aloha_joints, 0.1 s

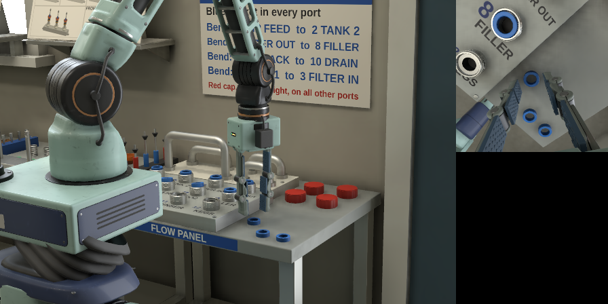R joints 28 31 15 125 -15 27 -64, 405 -101 46, -1 1 -100, 89 -46 -1, 39. Torso joints 356. Base. Camera -890 -911 527, 81 54 -24, 55 -83 -2
[0.490, 0.533, 0.255, 2.175, -0.269, 0.472, -1.123, 0.28, 0.356, 0.000, 0.000, 0.000]

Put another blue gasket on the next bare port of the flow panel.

[0.480, 0.530, 0.248, 2.180, -0.275, 0.464, -1.112, 0.28, 0.356, 0.000, 0.000, 0.000]
